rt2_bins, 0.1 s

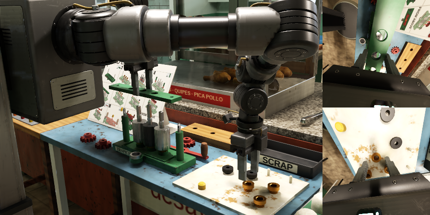R 406 -424 66, 0 0 -100, 100 -3 0, 50. L 421 -15 235, 0 1 -100, 100 -2 0, 48. Base. Camera -442 -908 557, 69 65 -30, 67 -74 -5

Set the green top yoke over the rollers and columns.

0 128 128 128 128 128 128 140 127 122 126 128 128 128 167 128 128 128
